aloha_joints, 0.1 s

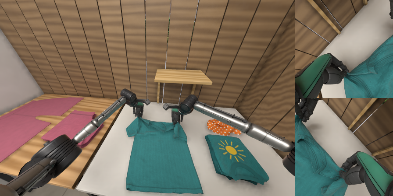R joints 75 32 -78 83 54 -66 43, 592 -84 873, -14 -3 -99, 97 20 -15, 0, tips 19 44 122, 19 60 126, 4 55 126, -13 49 121, -28 51 109. L joints 54 24 -40 77 37 -77 17, 621 150 874, -14 4 -99, -97 22 15, 0, tips 16 -53 121, 23 -57 127, 1 -49 127, -12 -47 122, -27 -49 109. Torso joints 267. Base. Camera 138 14 1341, 83 13 -54, 15 -99 -2
[0.947, 0.424, -0.706, 1.347, 0.645, -1.344, 0.302, 0.00, 0.016, -0.053, 0.121, 0.023, -0.057, 0.127, 0.001, -0.049, 0.127, -0.012, -0.047, 0.122, -0.027, -0.049, 0.109, 1.311, 0.550, -1.364, 1.455, 0.937, -1.160, 0.744, 0.00, 0.019, 0.044, 0.122, 0.019, 0.060, 0.126, 0.004, 0.055, 0.126, -0.013, 0.049, 0.121, -0.028, 0.051, 0.109, 0.267, 0.000, 0.000, 0.000]

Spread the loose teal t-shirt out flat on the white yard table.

[0.944, 0.427, -0.705, 1.356, 0.644, -1.347, 0.306, 0.00, 0.020, -0.080, 0.103, 0.019, -0.030, 0.115, 0.005, -0.037, 0.119, -0.012, -0.047, 0.122, -0.027, -0.049, 0.109, 1.311, 0.554, -1.363, 1.464, 0.935, -1.162, 0.749, 0.00, 0.020, 0.075, 0.105, 0.020, 0.035, 0.116, 0.005, 0.044, 0.120, -0.013, 0.049, 0.121, -0.027, 0.051, 0.109, 0.267, 0.011, 0.000, 0.001]
